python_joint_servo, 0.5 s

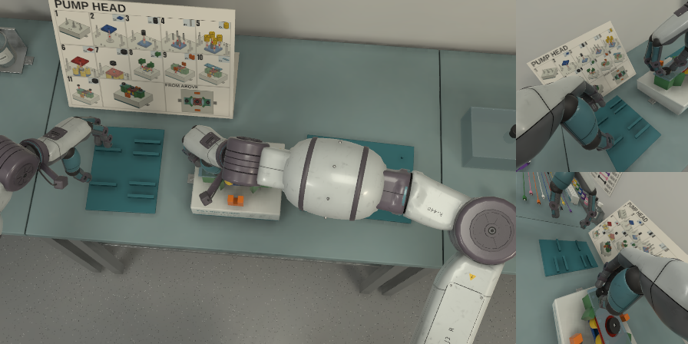R joints 145 23 -99 106 82 -55 46, 694 164 138, -1 0 -100, 71 70 0, 14, tips 13 40 151, 34 72 153, 10 78 154. L joints -8 99 54 111 101 -59 18, 679 412 156, -5 -20 -98, -97 24 0, 66, tips 21 -14 154, 34 -101 155, 9 -101 155. Torso joints 292. Base. Camera 251 21 1437, 32 2 -95, 8 -100 1
right.servo_j([2.531, 0.398, -1.726, 1.853, 1.427, -0.968, 0.796])
right.gripper.move(0.014)
right.move_thumb(0.013, 0.040, 0.151)
right.move_index(0.034, 0.072, 0.153)
right.move_middle(0.010, 0.078, 0.154)
left.servo_j([-0.144, 1.726, 0.947, 1.935, 1.755, -1.025, 0.315])
left.gripper.move(0.066)
left.move_thumb(0.021, -0.014, 0.154)
left.move_index(0.034, -0.101, 0.155)
left.move_middle(0.009, -0.101, 0.155)
torso.move(0.292)
base.move(0.000, 0.000, 0.000)

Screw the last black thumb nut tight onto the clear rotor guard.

right.servo_j([2.604, 0.279, -1.770, 1.874, 1.273, -1.310, 1.537])
right.gripper.move(0.000)
right.move_thumb(0.031, 0.069, 0.140)
right.move_index(0.032, 0.062, 0.149)
right.move_middle(0.008, 0.059, 0.146)
left.servo_j([-0.144, 1.728, 0.947, 1.937, 1.754, -1.025, 0.318])
left.move_index(0.034, -0.102, 0.155)
base.move(0.000, 0.000, -0.001)
